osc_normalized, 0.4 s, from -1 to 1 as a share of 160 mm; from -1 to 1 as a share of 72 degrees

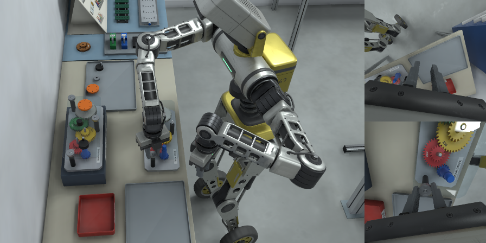R 418 88 942, 0 0 -100, -100 -10 0, 26. L 333 325 1122, 0 0 -100, 80 59 0, 26. Base. Camera 726 1016 2261, -27 -60 -76, -93 36 5

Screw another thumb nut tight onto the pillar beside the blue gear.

[0.003, 0.001, 0.000, -0.001, 0.000, -0.019, 1.00, 0.000, 0.000, 0.000, 0.000, 0.000, 0.000, 0.53, 0.000, 0.000, 0.000]
